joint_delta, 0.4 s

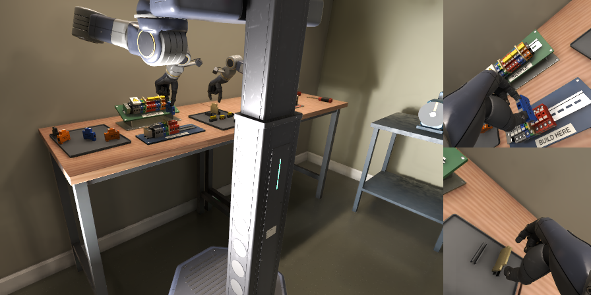R joints 67 53 -69 88 48 -66 5, 557 -355 911, 4 0 -100, 100 7 4, 33, tips 15 13 124, 16 79 125, 6 44 74, -10 40 66, -22 39 60. L joints 14 97 -104 113 52 -84 106, 425 1 966, 3 1 -100, -100 0 -3, 11, tips 15 -28 124, 15 -65 125, 6 -44 69, -10 -41 62, -21 -40 56. Torso joints 590. Base. Camera -579 570 1235, 70 -60 -39, -65 -76 3

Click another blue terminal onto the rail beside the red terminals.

R499500500500500500501501t500500500i500500500m500500499l500500500 L422436443449437502555489t501490497i502511497m500500495r500500496l501499497 T501 B500500500
